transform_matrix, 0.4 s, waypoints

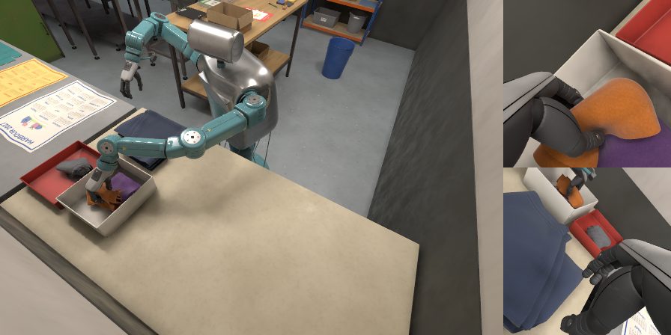R 489 -230 971, 3 2 -100, 84 54 3, 60, tips 15 9 124, 21 85 125, 4 84 125. L 772 187 853, 0 0 -100, -90 -43 0, 16, tips 17 -33 124, 21 -64 125, 4 -63 125. Base. Camera 621 875 1684, -39 -48 -79, -82 56 7
right matrix: -0.543 0.840 0.027 0.489 0.840 0.542 0.018 -0.230 0.000 0.032 -0.999 0.971; gripper: 0.060; thumb: 0.015 0.009 0.124; index: 0.021 0.085 0.125; middle: 0.004 0.084 0.125
left matrix: 0.431 -0.902 0.001 0.772 -0.902 -0.431 0.003 0.187 -0.002 -0.002 -1.000 0.853; gripper: 0.016; thumb: 0.017 -0.033 0.124; index: 0.021 -0.064 0.125; middle: 0.004 -0.063 0.125
base: 0.000 0.000 0.000

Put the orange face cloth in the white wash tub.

right matrix: -0.543 0.840 0.026 0.489 0.840 0.542 0.017 -0.230 0.000 0.032 -0.999 0.971; thumb: 0.016 0.009 0.124; middle: 0.004 0.085 0.125
left matrix: 0.432 -0.902 -0.004 0.769 -0.902 -0.432 0.002 0.186 -0.004 0.003 -1.000 0.850; gripper: 0.002; thumb: 0.016 -0.036 0.122; index: 0.021 -0.061 0.124; middle: 0.004 -0.064 0.124
